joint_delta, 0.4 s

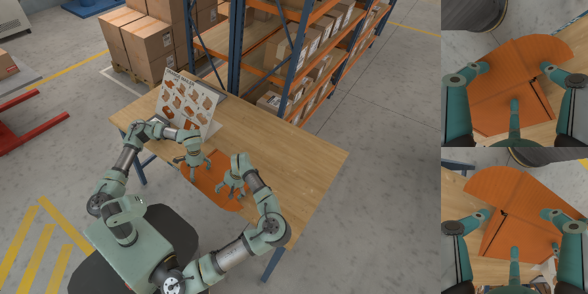R joints 121 30 -106 99 -87 91 129, 477 -90 923, 1 18 -98, 4 98 18, 96, tips 0 -55 147, 49 28 147, -49 28 147. L joints 102 29 -81 104 -121 125 121, 461 109 897, 1 -1 -100, 3 100 -1, 96, tips 0 56 147, 48 -28 147, -48 -28 147. Torso joints 174. Base. Camera -33 -445 1952, 50 41 -76, 65 -76 1

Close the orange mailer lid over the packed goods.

R526436455534479523556501t500499501i500500500m500500499 L499497495494501502495502t500500500i501500500m498499501 B500500500
